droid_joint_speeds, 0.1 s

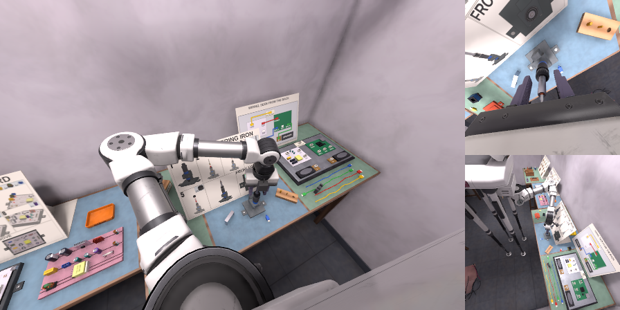R joints -28 98 94 131 87 82 92, 529 -217 141, 1 1 -100, -26 -96 -1, 45. Torso joints 669. Base. Camera 247 -24 682, 67 -21 -71, -30 -95 0

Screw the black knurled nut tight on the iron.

[-0.05, 0.18, -0.38, -0.01, -0.38, 0.17, 0.04, 0.58, 0.000, 0.000, 0.000, 0.00]
